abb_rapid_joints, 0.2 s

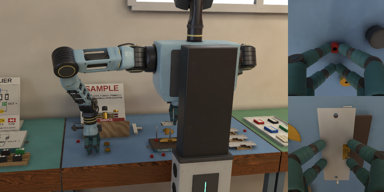R joints 71 21 -100 124 -114 87 105, 269 -9 122, 0 -1 -100, -100 -1 0, 34, tips 19 -24 131, 19 26 131, -19 26 132, -19 -24 132. L joints 71 103 -124 123 -114 44 11, 213 405 16, -2 -9 -100, 97 -25 0, 10, tips 18 11 130, 19 -15 131, -19 -6 129, -19 6 129. Torso joints 756. Base. Camera -1211 458 666, 95 -19 -26, -19 -98 2
T_ROB_R: MoveAbsJ [71.1,21.1,-99.5,123.9,-113.9,87.1,104.6], vmax, fine, tool0;
T_ROB_R: g_MoveTo 33.9;
T_ROB_R: Set_thumb [18.5,-24.0,131.1];
T_ROB_R: Set_index [18.6,26.1,131.3];
T_ROB_R: Set_middle [-18.6,25.9,131.6];
T_ROB_R: Set_ring [-18.6,-24.0,131.5];
T_ROB_L: MoveAbsJ [71.4,103.2,-123.9,122.8,-113.8,44.3,11.4], vmax, fine, tool0;
T_ROB_L: g_MoveTo 9.7;
T_ROB_L: Set_thumb [18.5,11.0,130.4];
T_ROB_L: Set_index [18.6,-14.9,130.6];
T_ROB_L: Set_middle [-18.6,-6.1,128.7];
T_ROB_L: Set_ring [-18.6,5.8,128.8];
Set_torso [756.1];
Set_base [0.0,0.0,0.0];

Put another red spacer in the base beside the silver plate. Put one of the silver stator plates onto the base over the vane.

T_ROB_R: MoveAbsJ [70.6,19.8,-99.7,123.3,-114.4,86.9,105.3], vmax, fine, tool0;
T_ROB_R: g_MoveTo 18.8;
T_ROB_R: Set_thumb [18.5,-14.3,128.5];
T_ROB_R: Set_index [18.6,10.8,127.0];
T_ROB_R: Set_middle [-18.6,9.6,126.7];
T_ROB_R: Set_ring [-18.6,-9.8,127.1];
T_ROB_L: MoveAbsJ [71.4,103.1,-124.0,122.5,-113.7,44.0,11.2], vmax, fine, tool0;
T_ROB_L: g_MoveTo 0.0;
T_ROB_L: Set_thumb [18.5,3.7,127.6];
T_ROB_L: Set_index [18.6,-2.0,125.6];
T_ROB_L: Set_middle [-18.6,0.8,125.2];
T_ROB_L: Set_ring [-18.6,-1.0,125.9];
Set_base [0.2,0.2,0.0];
